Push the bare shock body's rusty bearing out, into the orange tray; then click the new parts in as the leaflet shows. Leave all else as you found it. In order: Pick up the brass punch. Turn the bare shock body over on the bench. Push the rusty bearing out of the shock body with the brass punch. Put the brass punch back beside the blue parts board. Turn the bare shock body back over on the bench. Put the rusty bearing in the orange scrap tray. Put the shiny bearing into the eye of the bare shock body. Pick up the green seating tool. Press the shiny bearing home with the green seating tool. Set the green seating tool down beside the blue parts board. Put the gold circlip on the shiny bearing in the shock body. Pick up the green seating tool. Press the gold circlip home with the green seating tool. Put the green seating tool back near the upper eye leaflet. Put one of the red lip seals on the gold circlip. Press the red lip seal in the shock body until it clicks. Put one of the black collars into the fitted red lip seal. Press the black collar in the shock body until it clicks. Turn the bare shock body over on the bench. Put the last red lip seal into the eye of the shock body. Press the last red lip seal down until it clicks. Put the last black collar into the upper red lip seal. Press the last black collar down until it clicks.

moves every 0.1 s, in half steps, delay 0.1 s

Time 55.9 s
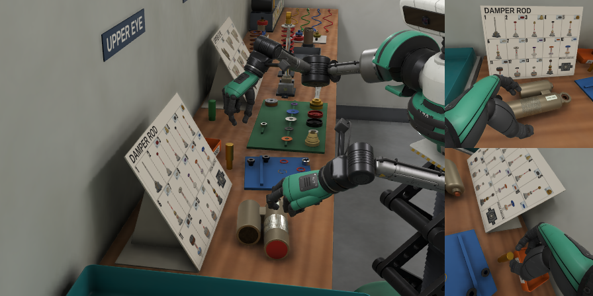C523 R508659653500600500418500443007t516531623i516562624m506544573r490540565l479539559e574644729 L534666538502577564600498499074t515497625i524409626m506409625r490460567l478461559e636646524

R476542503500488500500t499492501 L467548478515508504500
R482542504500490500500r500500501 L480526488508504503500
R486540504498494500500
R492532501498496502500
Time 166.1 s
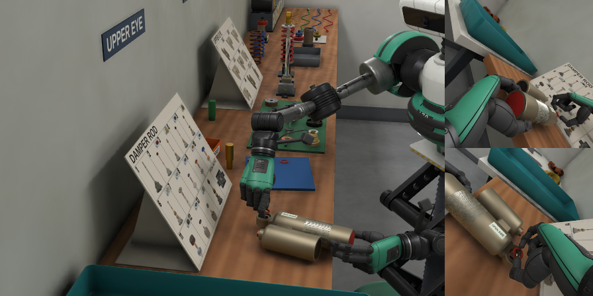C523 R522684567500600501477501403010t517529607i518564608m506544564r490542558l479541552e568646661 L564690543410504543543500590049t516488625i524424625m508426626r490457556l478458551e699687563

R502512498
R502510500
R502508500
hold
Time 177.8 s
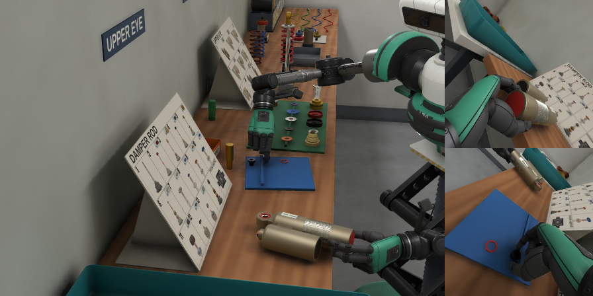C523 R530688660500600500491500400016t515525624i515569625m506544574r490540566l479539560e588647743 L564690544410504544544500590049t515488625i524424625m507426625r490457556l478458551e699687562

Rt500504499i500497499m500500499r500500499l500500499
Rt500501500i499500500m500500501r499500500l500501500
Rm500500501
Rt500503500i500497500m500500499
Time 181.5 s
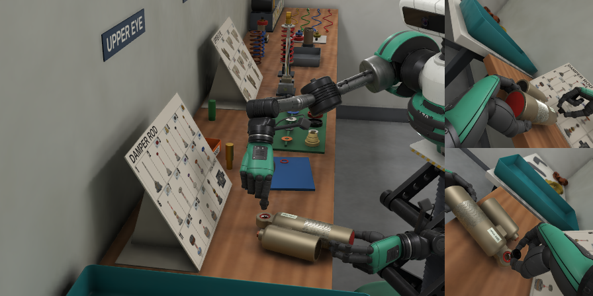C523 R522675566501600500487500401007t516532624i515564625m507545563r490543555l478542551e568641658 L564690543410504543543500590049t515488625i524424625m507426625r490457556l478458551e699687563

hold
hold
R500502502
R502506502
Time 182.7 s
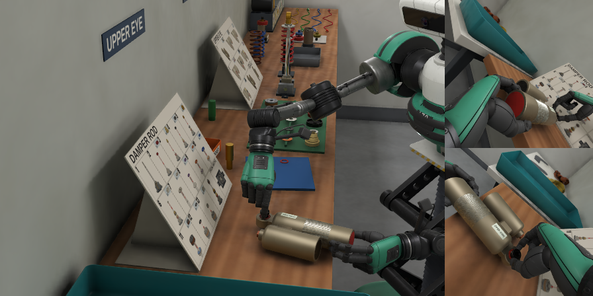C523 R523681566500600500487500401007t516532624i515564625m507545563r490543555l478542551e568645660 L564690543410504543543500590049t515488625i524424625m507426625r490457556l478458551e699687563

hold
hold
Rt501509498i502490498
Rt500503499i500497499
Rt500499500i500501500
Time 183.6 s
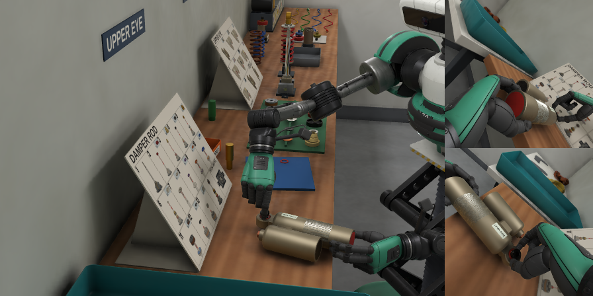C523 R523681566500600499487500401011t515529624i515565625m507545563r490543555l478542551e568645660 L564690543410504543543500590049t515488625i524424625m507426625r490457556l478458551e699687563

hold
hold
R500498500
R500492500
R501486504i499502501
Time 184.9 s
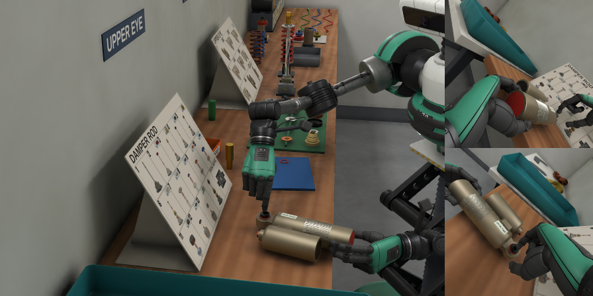C523 R523678571500600500487500401016t515525624i515568626m507544570r490540564l478540557e566645666 L564690543410504543543500590049t515488625i524424625m507426625r490457556l478458551e699687563

Ri500500499m500500502r500500501l501500501
Rm499500502l501500501
R500502500i500501500m499500502
R500506500m500500502l500499501
R502512500 Lt503456487i497524494m500517495
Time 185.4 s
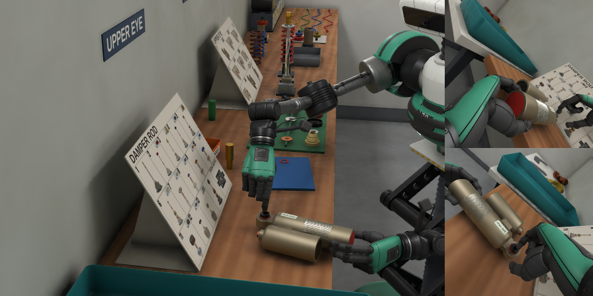C523 R523679571500600500487500401017t515525624i515569625m506544573r490540566l479539559e566645666 L564690543410504543543500590049t515488625i524424625m507426625r490457556l478458551e699687563

R502514500
R500514500
R498518502500500500500
R498524502
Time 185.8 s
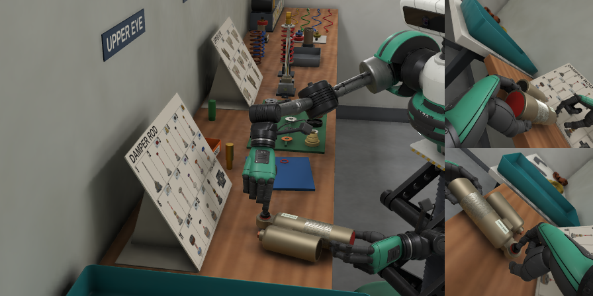C523 R524680570500600498487498401017t515525624i515569625m507544574r490540566l478539559e566646666 L564690543410504543543500590049t515488625i525424625m508425626r490457556l478458551e700687563

R499528504
R499534504
R497538506
R495542507
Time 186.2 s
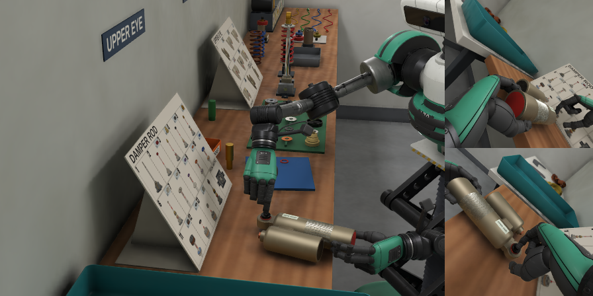C523 R524680570499600496487496401016t515525624i515569625m507544574r490540566l478539559e566647666 L565690543410504542542500591049t515488625i525424625m508425626r490457556l478458551e700687563

R495548509508502497500
R495550509i499500501
hold
Ri499504502
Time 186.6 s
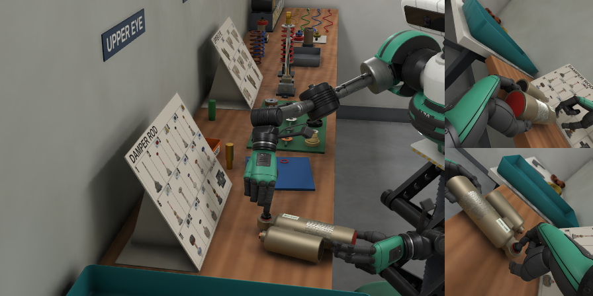C523 R524681570499600496487495401015t515525624i515566624m507544574r490540566l478539559e567648666 L565690543409504542542500591049t515488625i525424625m508425626r490457556l478458551e700687564

hold
Ri499505502
R493540509i499507502
R493534509
R495528507i499508502
R495514505i499508502
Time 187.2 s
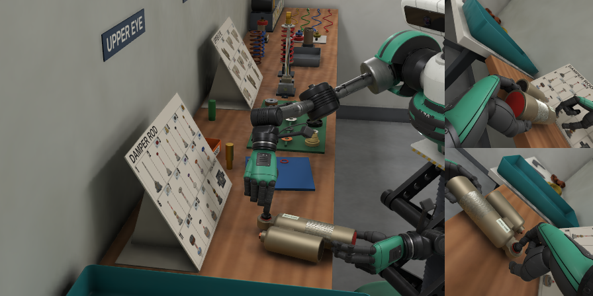C523 R524681570499600496487496401015t515525624i515567625m507544574r490540566l478539559e567648666 L565690543409504542542500591049t515488625i525424625m508425626r490457556l478458551e700687564

R496498502i499508502
R498482498i499508502
R499470496
R501468496
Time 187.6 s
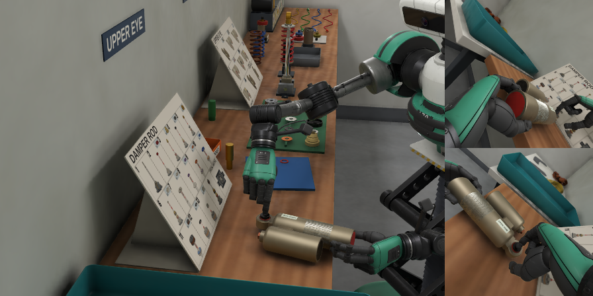C523 R524679570500600499486499401018t515525624i515572627m507544574r490540566l478539559e566647666 L564690543409504542542500591049t516488625i525424625m508425626r490457556l478458551e700687564

R502476498i500498499
Ri501496498
Ri501495498
R500500500 Lt504456487
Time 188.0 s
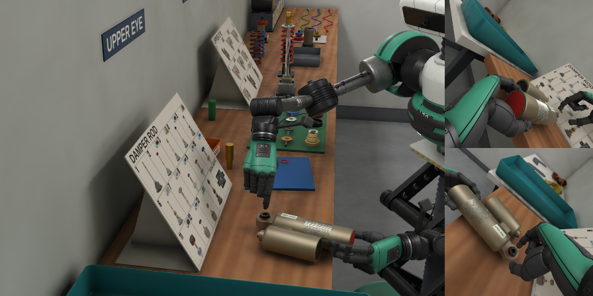C523 R524675570500600500486500401017t515525624i515570625m507544574r490540566l478539559e566644665 L564690543410504543543500590049t516488625i525424625m508425626r490457556l478458551e699687563

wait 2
Rt500499501i500502501
Rt499491502i499508502
Rt500480502i499523502
Rt500470499i500527499
Rt501475498i501525496
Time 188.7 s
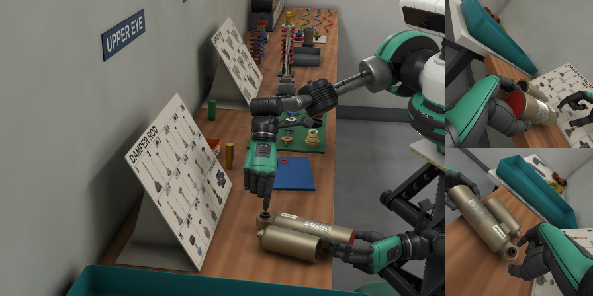C523 R524675570500600500486500401039t515511626i514586628m507544574r490540566l478539559e566644664 L564690543410504543543500590049t516488625i525424625m508425626r490457556l478458551e699687563

Rt501483497i501514496
Rt500492498
hold
hold
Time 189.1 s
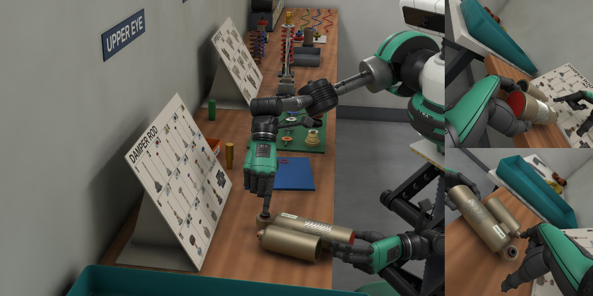C523 R524675570500600500486500401069t515489623i515601625m507544574r490540566l478539559e566644664 L564690543410504543543500590049t516488625i525424625m508425626r490457556l478458551e700687563

L500496500500500500500
hold
hold
hold
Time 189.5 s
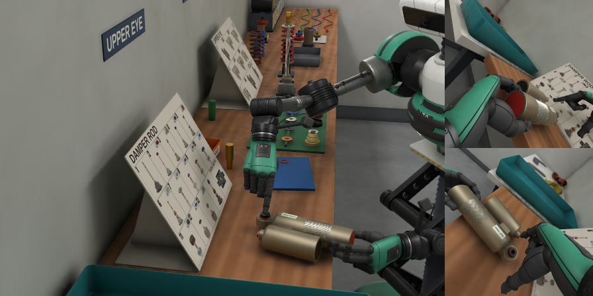C523 R524675570500600500486500401070t515488623i515602625m507544574r490540566l478539559e566644664 L564690543410505543543500590049t515488625i525424625m508425626r490457556l478458551e700687563

L500496500500500500500
hold
hold
hold
R504500512500502500500t500503501i500497500 L500502502t503468493i497517496m499513496
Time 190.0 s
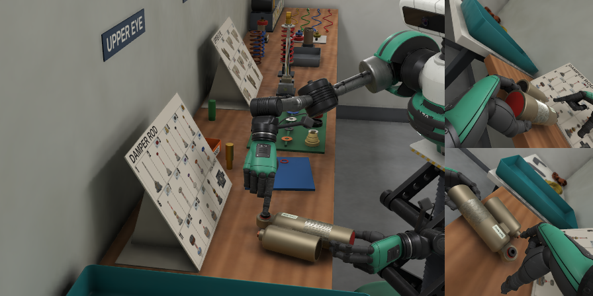C523 R524675570500600500486500401070t515488623i515602625m507544574r490540566l478539559e566644664 L564690543410505543543500590049t515488625i524424625m508425626r490457556l478458551e700687563

R505502526t500508501i500492500 L500506502498502502500t501490499i499505499m500504499
R511504551500506500500t500511501i500490500 Lt500501500i500499500m500499500
R515506571500510500500t500512500i500493498 Lt500501500i500499500
R520508592500512500500t500510497i500492490 Lt499502500i500499500m500498500
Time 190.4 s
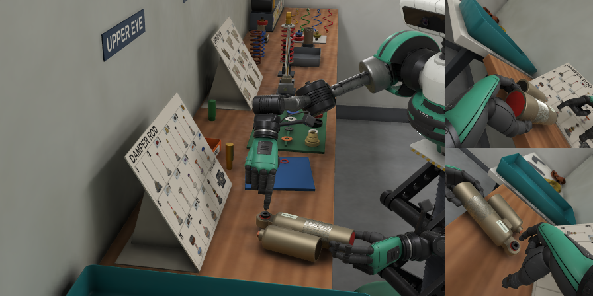C523 R526676578500600500482500402053t515499624i515590625m507544574r490540566l478539559e564649675 L564691543410504544544501590053t516490625i525422625m507424626r490457556l478458551e699687563

R521508602500512500500t500510491i500488483 L500500502502500500500t499502500i500498500m500498500
R524508608500512498500t501513483i501489484 L502498502502500502500t499505499i500494500m500494500r500501502l500501501
R524508608500514498500i501490491 L502494502503500506500i499491500m500492500r500502504
R524508608500514498500t500511491i500497498 L504496499503500506500t500501500i499494500m499494500r500503505l501502505
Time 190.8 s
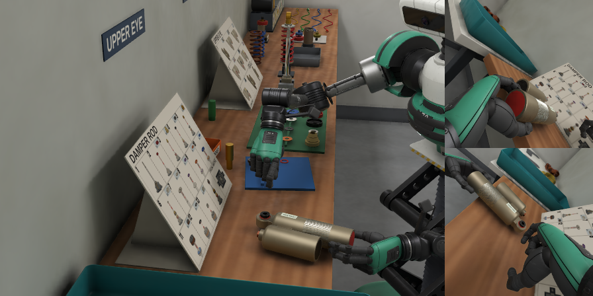C523 R530677599499600499474499404030t517515610i516576608m507544574r490540566l478539559e566655697 L564690544410503544544500590063t515494624i525416625m507418626r490458558l478459552e700687563

R524508608502514500500t500503497i501495500e526504608 L502496500t500495500i499505500m499505499r500502508l501502508
R524508608502512500500t500503499i500497500 L502498500500502502500t500493500i500505500m499506499
R524508608502512498500t500503500 Lt500494500i500505500
R524508608500514498500t500501500 L500498500500500502500t500494500i500505500m500501500
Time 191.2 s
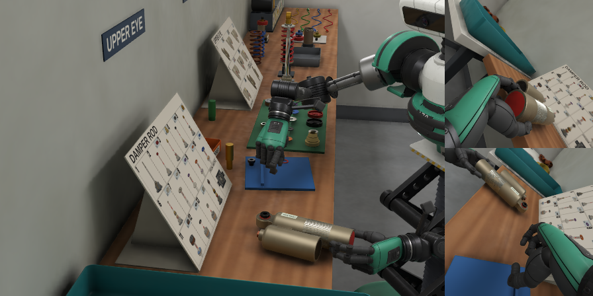C523 R535679618499600499466499406023t516519607i517572608m507544574r490540566l478539559e570656713 L564690544410501544544501590055t515490624i524418625m506421625r490460565l479461559e700687563

R524508610500514498500t500503499i500496499m500500499r500500499l500500499 Lt500499500i500505500m500500501
R524508610502514498500t500502500i500499500m500500501r499500500l501500500 Li500501500
R524510608502512500500t500502499i500498499m500499500 Lt501484498i499506499m500507498r500500499l500499499
R521510604502512500500t501500500i500502500m500500501r500500501l500500501 Lt502468494i499515498m499515496r500500497l501500497
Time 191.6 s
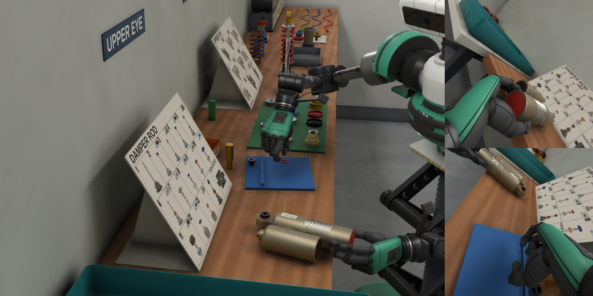C523 R540681642499600500456499410019t516523606i517569607m507544574r490540566l479539559e584649739 L564690544410500544544501590052t515488624i524421625m506421626r490460566l479461560e700687563

R521512598500512500500 Lt504456487i498521495m499520493l501500497
R518516580500510498500 Lt504458488i498521496r500500497l501500497
R514520559500506498500 Lt505457486i498523495m500521493r500500497l501500497
R506518533502504500500
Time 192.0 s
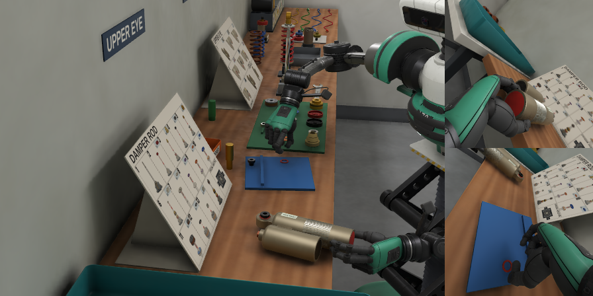C523 R544684659500600499450499413020t517522606i517571607m507544575r490540566l478539560e597633753 L564690544410500544544501590049t514486624i524421625m505423625r490460562l479461556e700687563

R502514514 Lr500500497l500500498
R502510504
Lr500499497l500500498
R500500500
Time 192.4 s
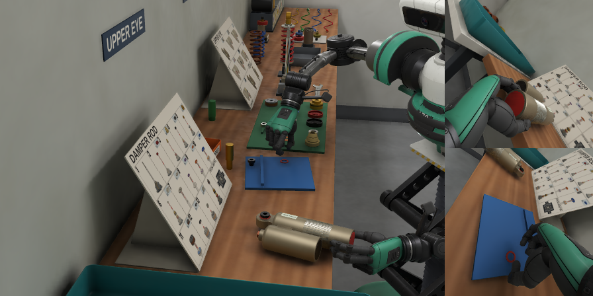C523 R544686661499600500449500414020t517522606i517571607m507544575r490540566l478539560e598631754 L564690544410500544544501590049t515486624i524421625m506423625r490460559l479461553e700687563

hold
Lr499499499l500499499
R500502500
R500506500500500498500
R500512500 Lr500499499l500499499
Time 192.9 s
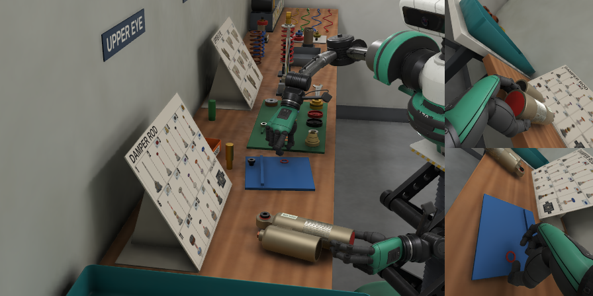C523 R544687660499600500449500414020t517522606i517571607m507544575r490540566l478539560e598632754 L565690544410500544544501590049t515486624i524421625m506423625r490459557l479460552e700687563

R500520500
R500526502
R500528502 Lm500521494r500498499l500499500
R500524502
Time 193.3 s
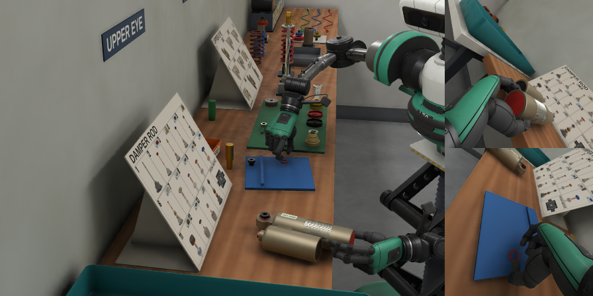C523 R544691661500600500449500414020t517522606i517571607m507544575r490540566l478539560e598633754 L565690543410500544544501590049t515486624i524421625m506423625r490458556l478459551e700687563

R500518500
R500510500
R500506500
R500504500
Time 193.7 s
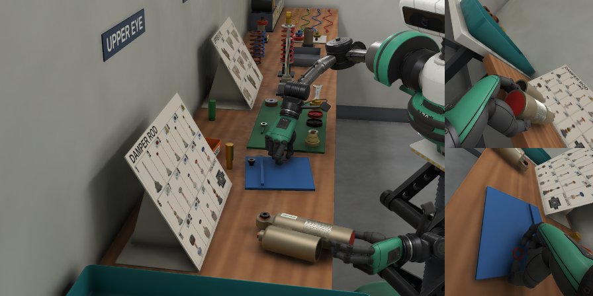C523 R544694661500600500449500414020t517522606i517571607m507544575r490540566l478539560e598634753 L565690543410500544544500590049t515486624i524421625m506422625r490457556l478458551e700687563

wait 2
Rt500505500i500496501
Rt500510500
Rt500507501i500496501
R502504502t500501500i500495500
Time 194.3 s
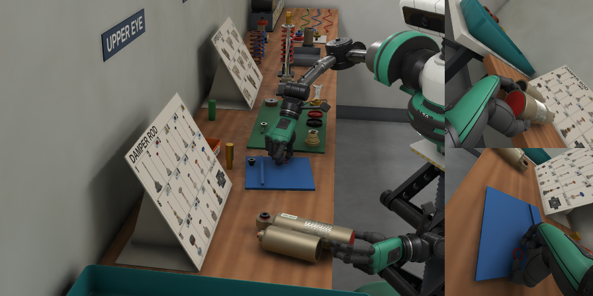C523 R544694660500600500449500414012t517529606i517568607m507544575r490540566l478539560e598635753 L565690543410500544544500590049t515486624i524421625m506422625r490457556l478458551e700687563

Rt500499500
Ri500495500
Rt500502500
Rt500499500i500499500
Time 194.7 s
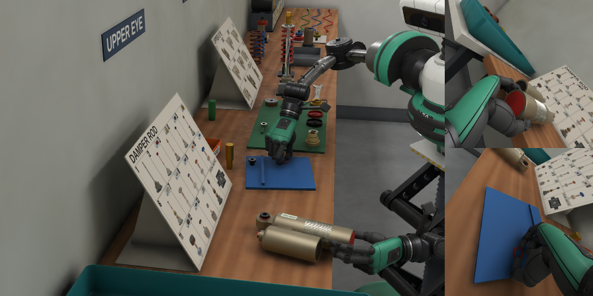C523 R544694660500600500449500414010t517529606i518565607m507544575r490540566l478539560e598635753 L565690543410500544544500590049t515486624i524421625m506422625r490457556l478458551e700687563

Rt500502499i500498499m500500498r500500498l501500499
Rt501503499i501497499m500500497r500500497l501500497
Ri501496499m500500497
R500504502m500500497r500500497l501500497
Rt500503499m500500497r500500497l501500497
Rm500500497r500500497
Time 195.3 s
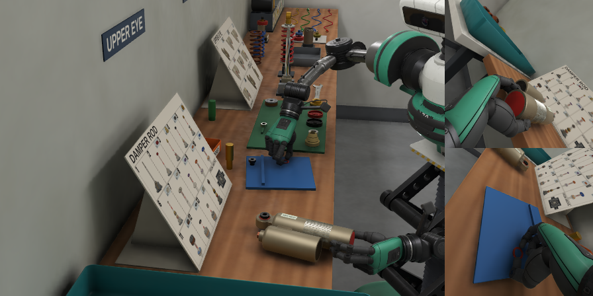C523 R544694660500600500449500414010t518529606i518565607m507544571r490540563l479539556e598635753 L565690543410500544544500590049t515486624i524421625m506422625r490457556l478458551e700687564

hold
Rm500500497r500501498l500501498
L498496500494500501500
Rm500500497r500501498 L498494500488500502500
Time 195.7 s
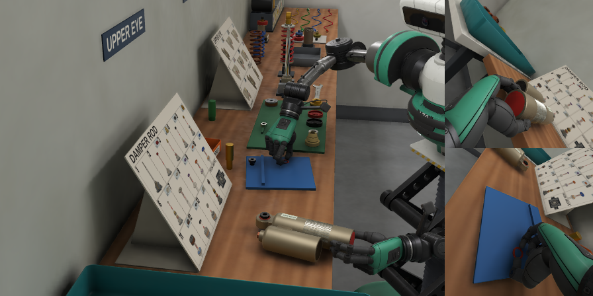C523 R544694660500600500449500414010t517529606i518565607m507544567r491540559l479540553e598635753 L565690543410500544544501590049t515486624i524421625m506423625r490457556l478458551e700687564

L500488500477500507500
Rm500501498r499501499l500501499 L500482502463502511500
L498476502449504515500
L498474500440504516500
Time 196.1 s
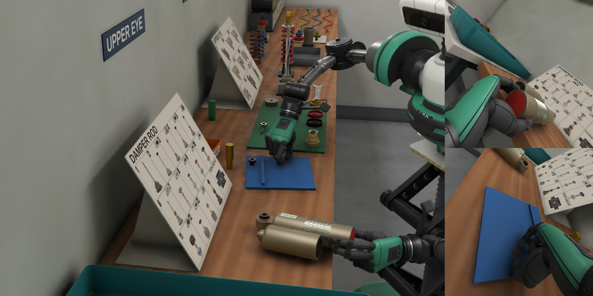C523 R544694660500600500449500414010t518529606i518565607m507545564r490541558l479541552e598635753 L564688543410506544544523587049t519486624i523421625m505424625r490457556l478458551e699688564

Rr500501499 L498476500432506521500t499456486m501518495
L500478500428506523500
R502500502 L500482500427508527500
R502496502 L500482500429508531500t496456485
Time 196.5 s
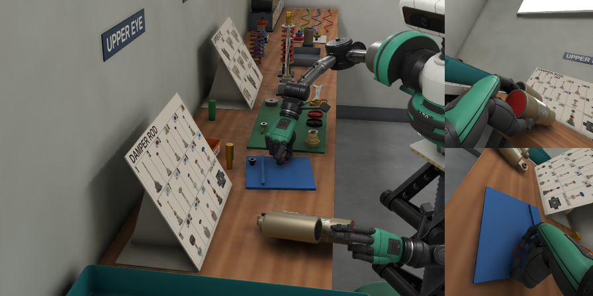C523 R544694660500600500449500414011t518529606i518565607m507545564r490542557l479541552e598635753 L564685544411514544543560567049t520487624i523422625m506424626r490457556l478458551e697688561

R500488502 L500486500432510535500
R500480500 L502490500432512535500e454510490
R497472492 L502494500432512537500e452508484
R494470483 L502494500434512537500
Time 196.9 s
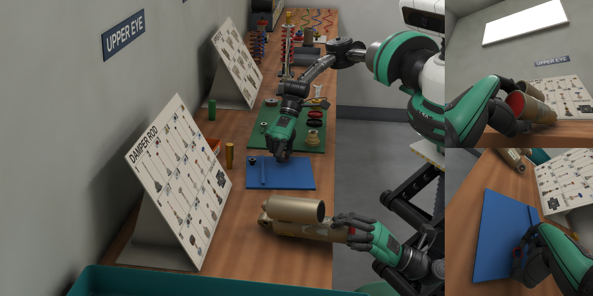C523 R544691660500600500449500414010t517529606i518564608m507545564r490542557l479541552e597634753 L564683544412517544528594521049t514487624i524423625m506424626r490457556l478458551e687690557

R485470460500500498500 L502496500434512537500
R474474437 L502496498434512535500
R463476412 L500496498434510535500
R459480396 L500498498434510535500
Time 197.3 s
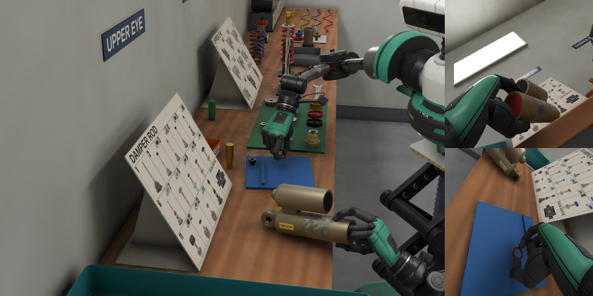C523 R540686651501600500449501414010t517529606i518564608m507545564r490542557l479541552e592643748 L564683544411516544507598480049t513487624i524423625m507424626r490457556l478458551e681689552

R455482387 L500500500434510533500
R455488387 L500500498433510531500
R455494387 L499502496434508533500
R456500389 L500502498434508535500t509455486i497519496
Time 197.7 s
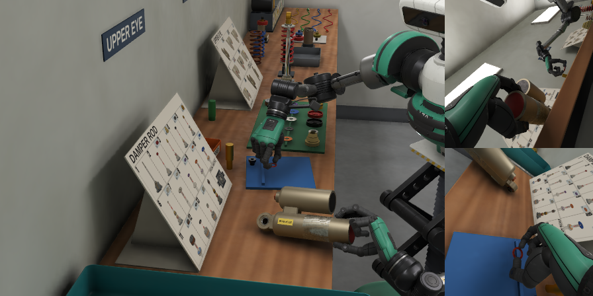C523 R531683629501600500450501414010t517529606i518564608m507545564r490542557l479541552e577657726 L564683544411515544483577439048t508487624i525424625m508424626r490457556l478458551e673686545

R456500389 L504506501438508538500
R456500389 L504512499441508540500t514455486m498520493
R453500387 L502516498445506541500
R453502387 L500516498451504541500t513455485i496520495
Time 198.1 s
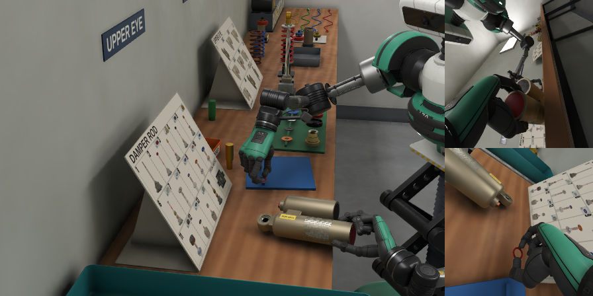C523 R521683603502600501450501414010t517529606i518564608m507545564r490542557l479541552e567658696 L565685544410509544461530413048t509487624i526424625m508423626r490457556l478458551e669681539

R454500389 L500516500460504533500
R456500393 L500512500467508528500
R457498399498502502500 L500508500478510519500t512455485m498519494
R460500410 L500504500487512512500
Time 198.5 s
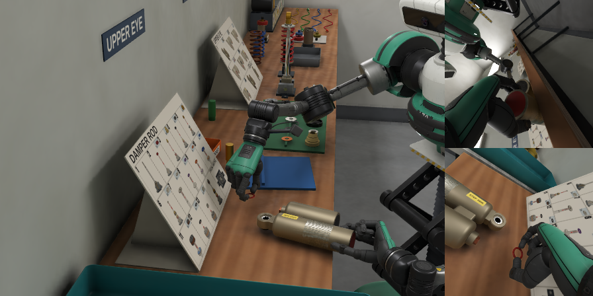C523 R512683581502600501450501414010t517529606i518564608m507545564r490542557l479541552e566651672 L565688543412501547453499412049t517487624i525422625m507424625r490457556l478458551e667680538

R469500433 L500504500495512505500
R481500458 L500504500498512500500t505456485i497523495
R488502481
hold
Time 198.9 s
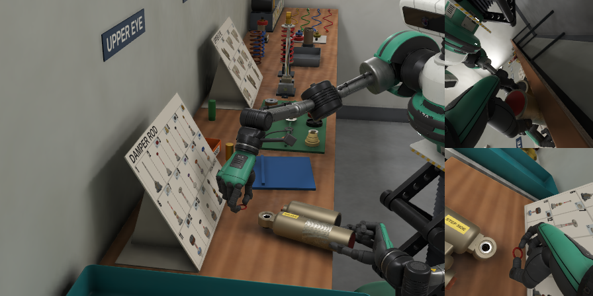C523 R508683571501600500449501414010t517529606i518564608m507545564r490542557l479541552e568644659 L564688543415500552448495415049t518486624i523422625m506424626r490457556l478458551e664679537

hold
L502502502502502498500
Lt503456486
R506500499
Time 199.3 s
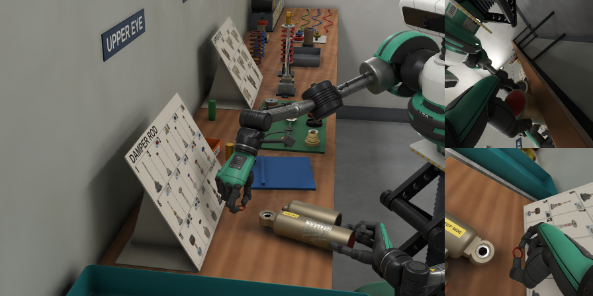C523 R507683571501600500449500414010t517529606i518564608m507545564r490542557l479541552e568644659 L564688544415500552448496415049t518486624i523422625m506424626r490457556l478458551e664679537

R514500498
R530502494
R543502492
R555504489e499520522
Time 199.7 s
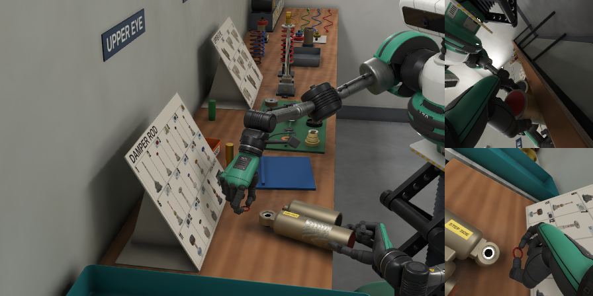C523 R511684570501600500449500414010t517529606i518564608m507545564r490542557l479541552e568646660 L564688544415500553447496415049t517486624i523422625m506423626r490457556l478458551e663679537

R559506490
R551508491
R536510495 L502502500
R518508496 Lt502456486
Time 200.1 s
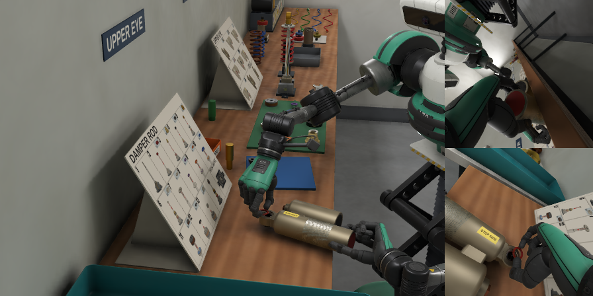C523 R523685568501600500449500414010t517529606i518564608m507545564r490542557l479541552e568651665 L564688544415500553447496415049t517486624i523422625m506423626r490457556l478458551e663679537

R506506497
R502504498
hold
hold
R503502506
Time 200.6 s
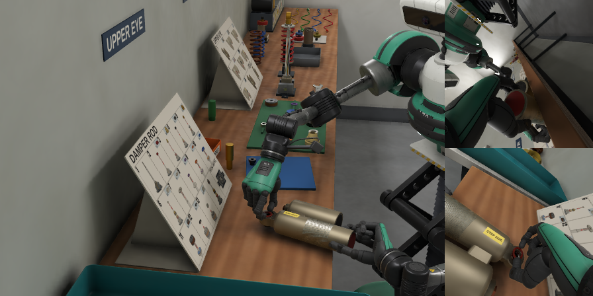C523 R524686568501600500449500414010t517529607i518564607m507545564r490542557l479541552e569652665 L564688544415500553447496415049t516486624i523422625m506423626r490457556l478458551e663679537

R505502509
hold
hold
Rt501504499
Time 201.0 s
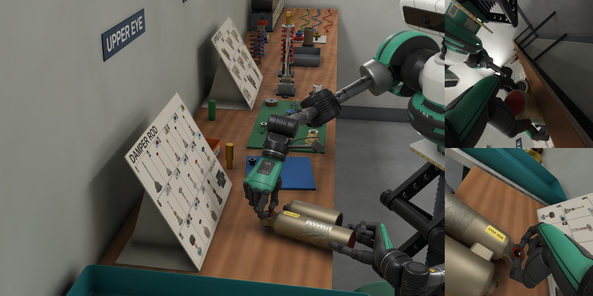C523 R524686569501600500449500414010t517529607i518564607m507545564r490542557l479541552e568653666 L565688544415500553447496415049t516486624i523422625m506423626r490457556l478458551e663679537

hold
Lt501456486
Rt500502499i500498499
Rt499500500i500499500
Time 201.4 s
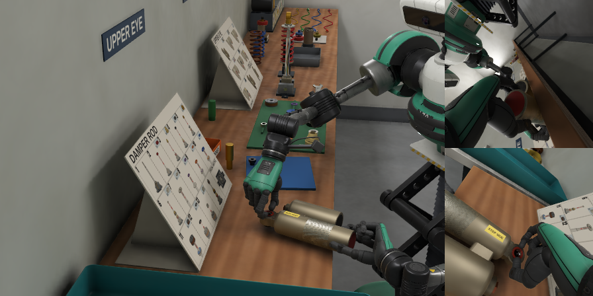C523 R524686569501600500449500414010t518529607i518564607m507545564r490542557l479541552e568653666 L565688544415500553447497415049t516486624i523422625m506423626r490457556l478458551e663679537

Rt500499500i500501500
Rt500498500i500502500
Rt500497500i500503500
R500500500t500496501i500504500
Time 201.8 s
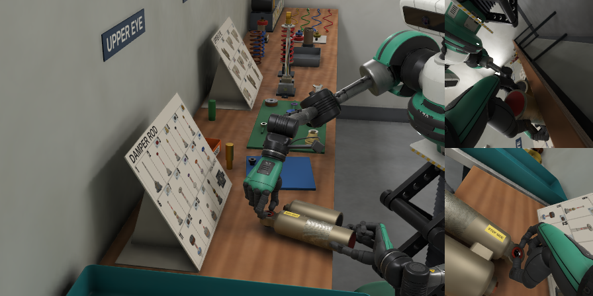C523 R524686569501600500449500414011t518528606i518564607m507545564r490542557l479541552e568653666 L565688544415500553447497415049t516486624i523422625m506423626r490457556l478458551e663679537

Rt499496501i499504501
hold
R500498500t500497500
R498494500t500498500i500501500
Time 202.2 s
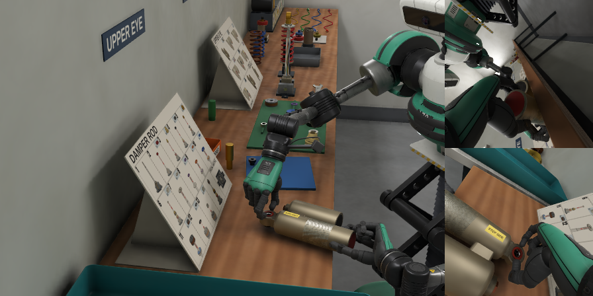C523 R524686569501600500449500414017t517524607i517568607m507545564r490542557l479541552e568652666 L565688544415500553447497415049t516486624i523422625m506423626r490457556l478458551e663679537

R498492498t500506500i500496501m500499510r500498509l500498507
R498492498t500512500i500495500
Ri500495500
Ri501495500 Lt500456486
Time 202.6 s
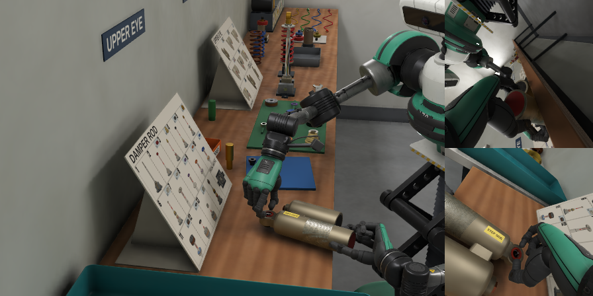C523 R524685569501600500449500414008t517531607i517565608m507544573r490540565l478539558e568652666 L564688544415500553447497415049t516486624i523422625m506423626r490457556l478458551e663679537

Rt501498500i501495500
Rt501497500
Rt500499500
Rt500499499i500499499
